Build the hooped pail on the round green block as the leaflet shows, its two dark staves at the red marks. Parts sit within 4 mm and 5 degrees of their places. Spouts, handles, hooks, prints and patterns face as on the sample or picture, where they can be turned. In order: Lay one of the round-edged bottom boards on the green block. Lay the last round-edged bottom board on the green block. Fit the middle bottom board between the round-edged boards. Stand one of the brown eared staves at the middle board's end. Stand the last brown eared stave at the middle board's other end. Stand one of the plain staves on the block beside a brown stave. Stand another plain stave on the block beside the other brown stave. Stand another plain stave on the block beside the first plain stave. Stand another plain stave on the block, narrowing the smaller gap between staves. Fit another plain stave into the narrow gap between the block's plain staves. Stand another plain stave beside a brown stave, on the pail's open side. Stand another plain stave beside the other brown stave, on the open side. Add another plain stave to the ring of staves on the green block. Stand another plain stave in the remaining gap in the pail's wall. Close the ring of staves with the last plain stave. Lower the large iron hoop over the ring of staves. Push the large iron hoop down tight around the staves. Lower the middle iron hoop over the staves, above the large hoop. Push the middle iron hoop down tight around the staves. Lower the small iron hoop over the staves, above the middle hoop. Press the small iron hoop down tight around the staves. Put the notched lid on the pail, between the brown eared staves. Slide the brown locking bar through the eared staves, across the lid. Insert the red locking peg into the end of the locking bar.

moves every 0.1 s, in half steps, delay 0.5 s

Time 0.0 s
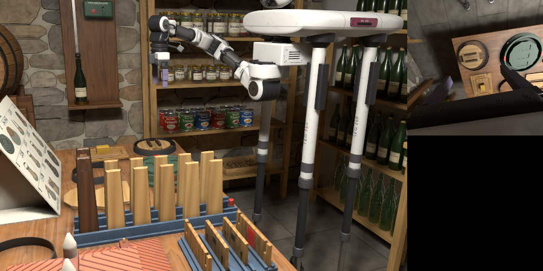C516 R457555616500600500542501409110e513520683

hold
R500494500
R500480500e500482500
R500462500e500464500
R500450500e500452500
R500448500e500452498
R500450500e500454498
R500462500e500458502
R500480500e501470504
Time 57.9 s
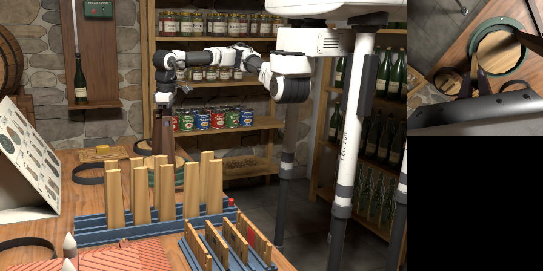C516 R468585566502599514482514403012e535527618

R500502500500500500512
hold
hold
R500502500498500500500
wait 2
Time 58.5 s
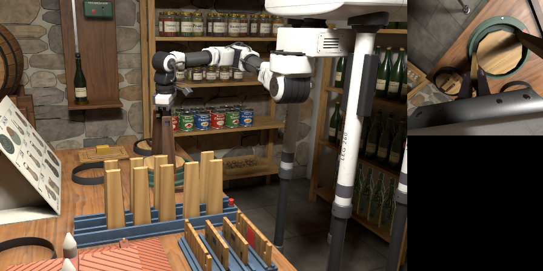C516 R468585566502599515482515403012e534526617

R500486498
R499464496
R498436492
R497414488
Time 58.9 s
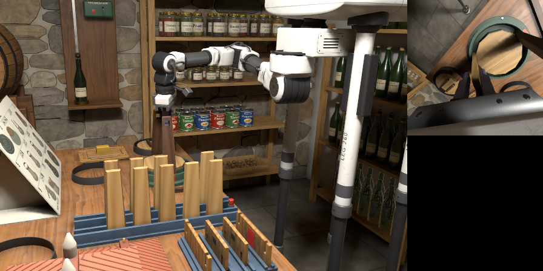C516 R468585566502599515482515403024e534527617

R500410484
R504418481498496499500
R513444462498492499508
R528474429496488499500
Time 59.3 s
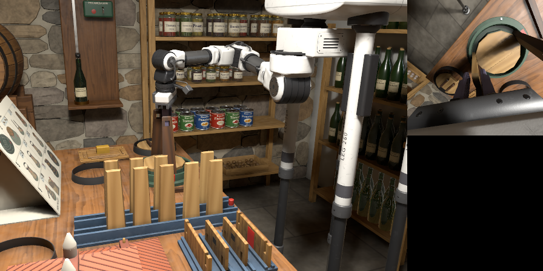C516 R468580565502599514482515403024e534523617

R541496399496484499500
R548504383493480498500
R550506377493480498500e444486466
R552506374494480499500e441480459
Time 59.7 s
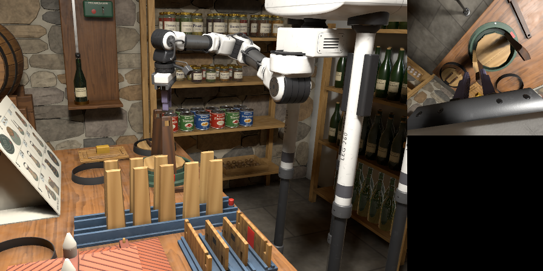C516 R468563562502599513483514402024e533516614

R552506374494480499500
R552506376494480499500
R552508376493480498500
R552508374494480499500
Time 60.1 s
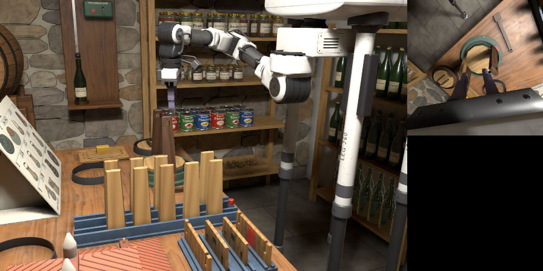C516 R476562542501599511495511401032e524514609

R552506374492480500500e412510410
R552506374492480500500e414514399
R545516390494482499500e427512404
R535530413494484499500e450504420
